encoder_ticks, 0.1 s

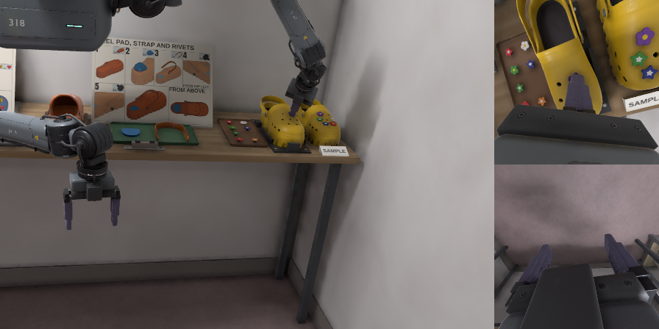R joints 10 -9 -42 88 0 -102 43, 386 77 -16, 0 0 -100, 0 -100 0, 94. L joints -18 114 -69 81 -34 27 43, -21 805 115, -47 8 -88, 56 80 -23, 0. Torso joints 429. Base. Camera 1502 -79 657, -82 40 -40, 38 92 14
2161,1946,1575,3055,2045,890,2533,94,1841,3345,1260,2966,1666,2355,2542,0,429,0,0,2048

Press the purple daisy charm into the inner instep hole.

2156,1954,1578,3067,2044,883,2530,94,1877,3320,1208,2960,1729,2383,2548,0,428,0,0,2048
